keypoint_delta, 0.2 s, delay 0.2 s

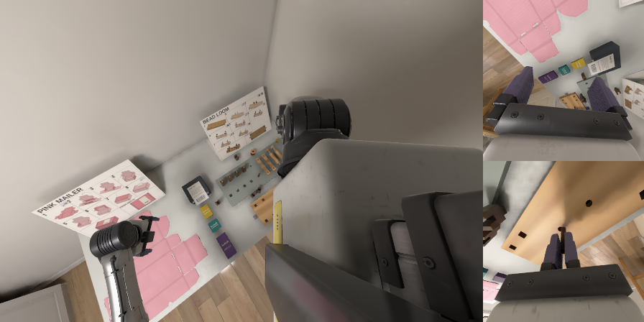R 219 894 131, 0 100 0, 100 0 -1, 9. L -337 645 -37, 0 100 0, 7 0 100, 94. Base. Head -86 69. Camera 973, 0 93 36, 100 0 0

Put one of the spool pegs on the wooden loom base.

R495509499508499500491499500 L500500500 B500500500
